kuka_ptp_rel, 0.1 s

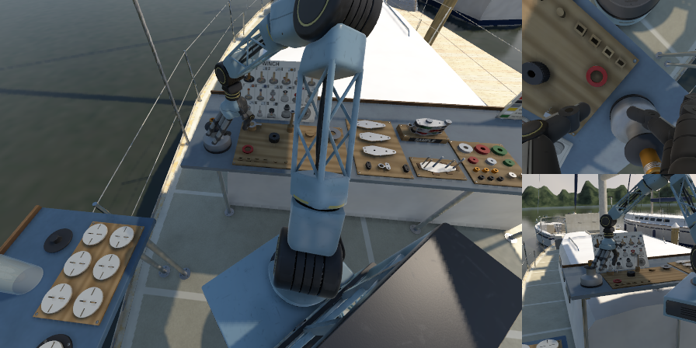R joints 44 36 40 103 -29 51 -77, 693 -170 114, 1 0 -100, 8 100 0, 57, tips 0 -42 167, 30 121 160, 0 38 167, -30 125 157. Torso joints 485. Base. Camera 2 162 771, 51 -34 -79, -56 -83 0

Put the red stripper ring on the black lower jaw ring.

PTP_REL {A1 0.47, A2 0.43, A3 -0.91, A4 1.56, A5 -0.89, A6 -2.11, A7 -0.01}
GRIP(54.3)
SET_middle({middle_x 0.0, middle_y -0.1, middle_z -1.3})
